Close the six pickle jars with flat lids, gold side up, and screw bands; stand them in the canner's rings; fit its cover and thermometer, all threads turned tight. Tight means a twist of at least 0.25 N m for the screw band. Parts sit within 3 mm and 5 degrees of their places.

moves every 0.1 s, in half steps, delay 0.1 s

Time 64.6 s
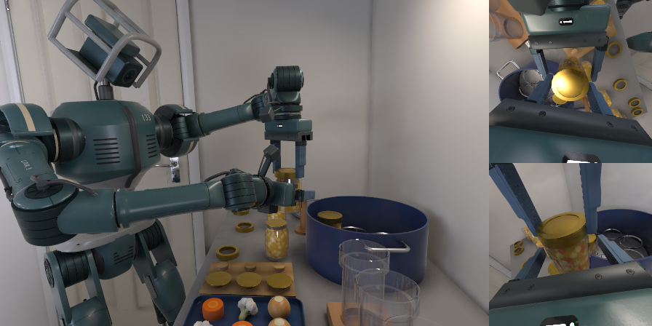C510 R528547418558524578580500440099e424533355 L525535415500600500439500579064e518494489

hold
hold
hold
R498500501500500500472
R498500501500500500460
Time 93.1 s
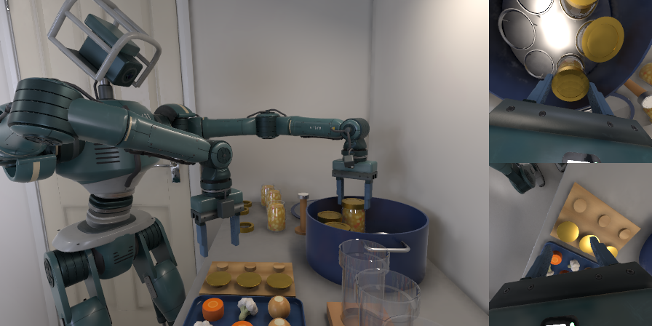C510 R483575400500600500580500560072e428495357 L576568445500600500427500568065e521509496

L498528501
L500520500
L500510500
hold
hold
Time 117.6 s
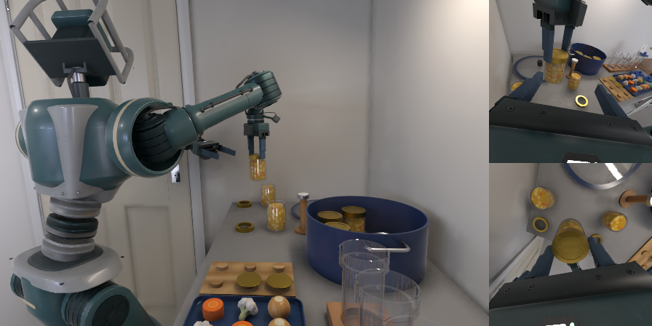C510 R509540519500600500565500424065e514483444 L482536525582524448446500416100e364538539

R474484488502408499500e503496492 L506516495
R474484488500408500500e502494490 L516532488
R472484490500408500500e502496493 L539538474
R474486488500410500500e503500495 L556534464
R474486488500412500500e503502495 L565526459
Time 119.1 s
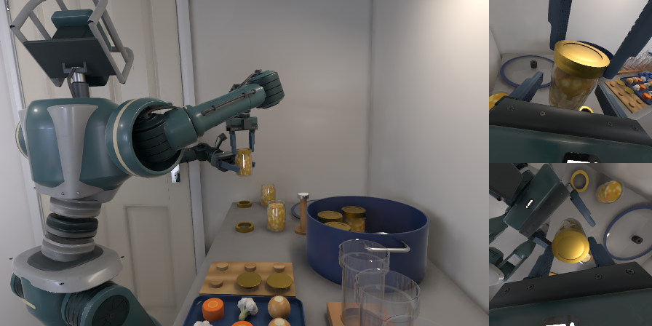C510 R498535514500600500587500549065e515483441 L501547512582524448446500416100e382542531

hold
hold
hold
hold
hold
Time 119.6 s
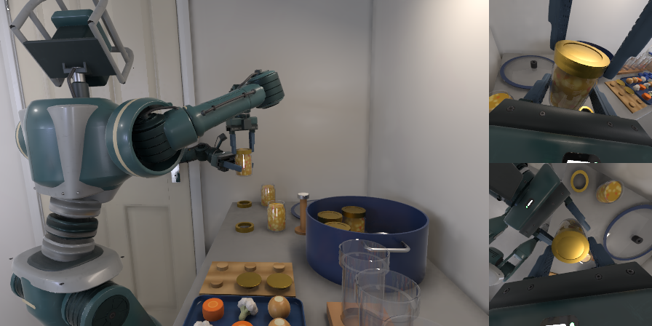C510 R498535514500600500587500549065e515483441 L501547512582524448446500416072e382542531

L500498500500500500484
hold
hold
hold
hold
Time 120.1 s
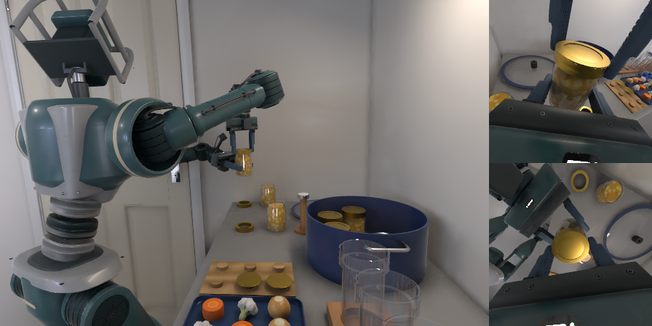C510 R498535514500600500587500549065e515483441 L501547512582524448446500416066e382542531

hold
L499500498
R500498500500502500500
R500498500500516500500
R500498500500534500500
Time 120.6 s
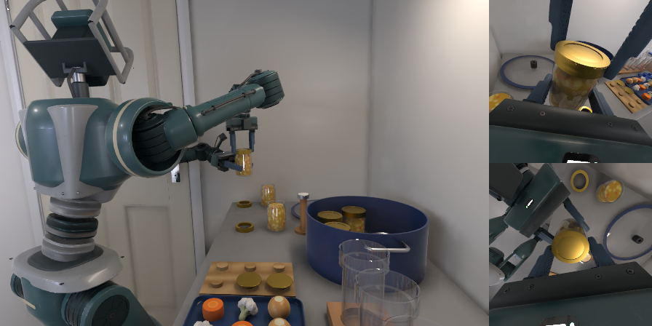C510 R498535514500600500589500545065e515483441 L501547512582524448446499416066e382542531

R500498500500556500500
R500498500500572500500
R500500500502580499500
R501500502502580499500
R501500502500570500500e494486500
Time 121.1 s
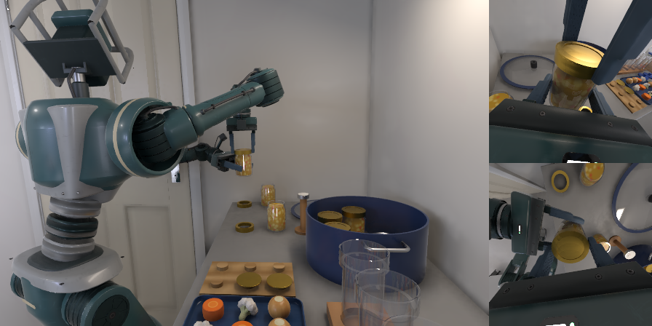C510 R498535514499600500599501484065e515482441 L501547512582524448446500416066e382542531

R501498502500556500500
R500498500500542497500
R500500500500532497500
R500500500500520500500
hold
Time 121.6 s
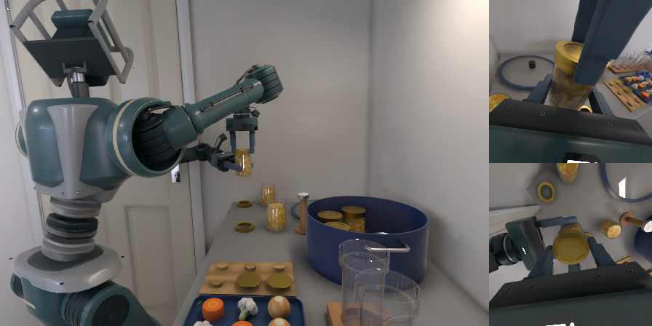C510 R498535514500600500588500452065e514480441 L501547512581524446445500417066e382542531

R500498500500504500500
hold
L501498502500496500524
hold
hold
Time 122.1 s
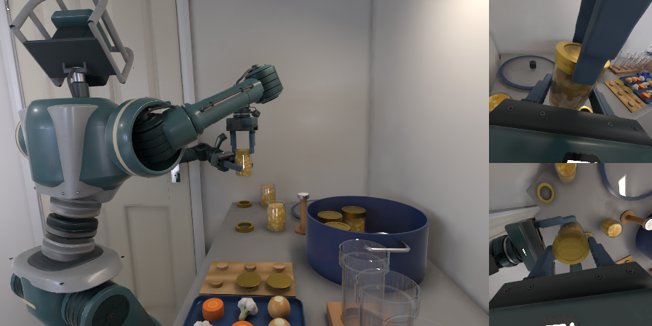C510 R498535514500600500587500450065e514480441 L501547512581524447446500416077e382542531

hold
hold
hold
R500498497 L497500503
R511498488500496500500 L485496510
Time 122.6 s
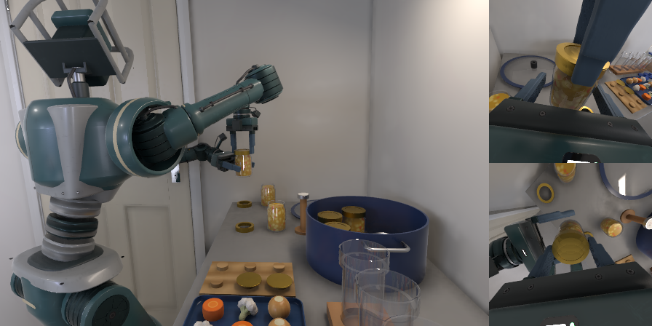C510 R498535514500600500587500451065e514480441 L501547512582524448446500416090e382542531

R524496473500494500500 L470490518
R541496453500490500500 L450484531
R555496438500486500500 L435482538
R566498429500484500500 L442484534
R569498424500484500500e524512421 L460488524
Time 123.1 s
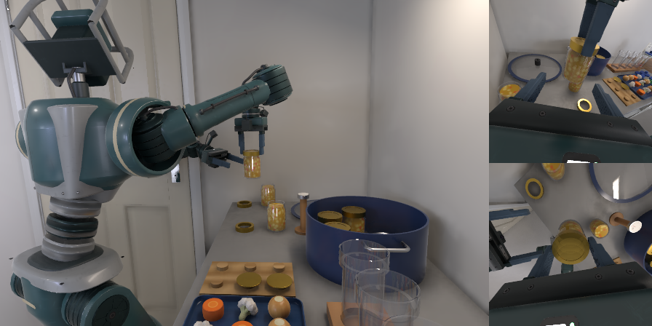C510 R510535501500600500592500460065e520483427 L489543520582524448447500415090e370541536

R570498422500484500500 L479492513
R569496424500482500500 L493498504
R567498425499482498500
R569498427499484498500
R570496425500484500500
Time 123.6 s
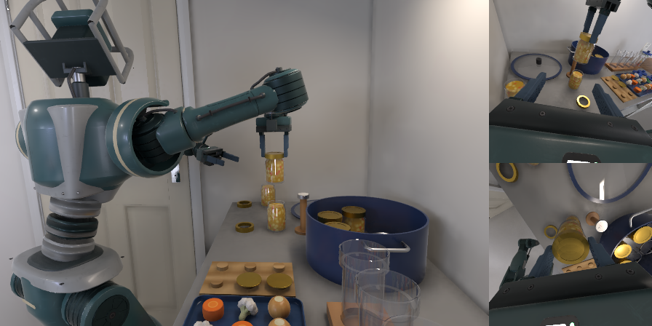C510 R528535481500600500597500475065e524489407 L486543522582524448446500416090e367541537

R569496424500482500500
R569498424500482500500
R569498424500484500500
R567498425500484500500e493520450
R567496425499482498500e493516458
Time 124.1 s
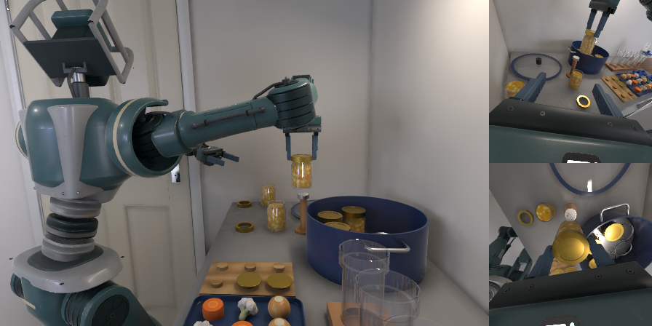C510 R547535461500600500600500490065e524496391 L486543522582524448446500416090e368541537

R567496425499482498500e494518466
R569498424498484501500e492520467
R569498424500484500500e495514476
R567498425500482500500
R567496425500482500500
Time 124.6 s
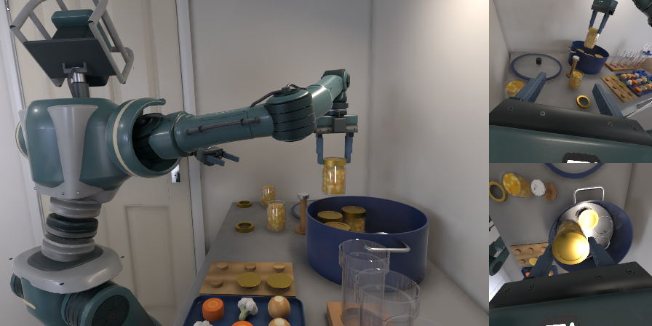C510 R565535440500600500600500507065e522501383 L486543522582524448446500416090e368541537

R569496427500482500500
R569498427499482498500
R569498427499482498500
R566498429502484499500
R561496436502484499500
